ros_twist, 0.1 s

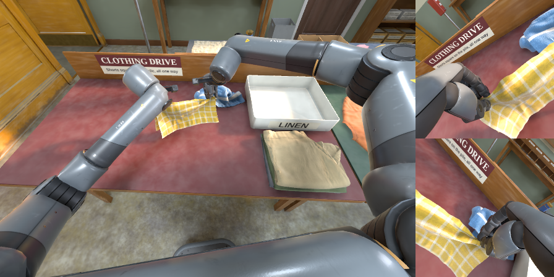R 673 -96 175, 1 0 -100, 100 10 1, 0, tips 16 51 119, 24 56 124, 6 58 125, -13 52 121. L 649 112 161, -1 1 -100, -100 -10 1, 0, tips 17 -47 120, 25 -59 124, 6 -57 123, -13 -55 121. Base. Head -8 53. Camera 124 -10 621, 60 -8 -80, -14 -99 0

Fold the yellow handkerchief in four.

right_twist: {linear: {x: 0.000, y: 0.000, z: 0.000}, angular: {x: 0.00, y: 0.00, z: 0.00}}
right_gripper: {position: 0.000}
right_thumb: {thumb_x: 0.000, thumb_y: 0.000, thumb_z: 0.000}
right_index: {index_x: 0.000, index_y: 0.000, index_z: 0.000}
right_middle: {middle_x: 0.000, middle_y: 0.000, middle_z: 0.000}
right_ring: {ring_x: 0.000, ring_y: 0.000, ring_z: 0.000}
left_twist: {linear: {x: 0.000, y: 0.000, z: 0.000}, angular: {x: 0.00, y: 0.00, z: 0.00}}
left_gripper: {position: 0.000}
left_thumb: {thumb_x: 0.000, thumb_y: 0.000, thumb_z: 0.000}
left_index: {index_x: 0.000, index_y: 0.000, index_z: 0.000}
left_middle: {middle_x: 0.000, middle_y: 0.000, middle_z: 0.000}
left_ring: {ring_x: 0.000, ring_y: 0.000, ring_z: 0.000}
cmd_vel: {linear: {x: 0.000, y: 0.000}, angular: {z: 0.00}}
head: {pan: 0.00, tilt: 0.00}
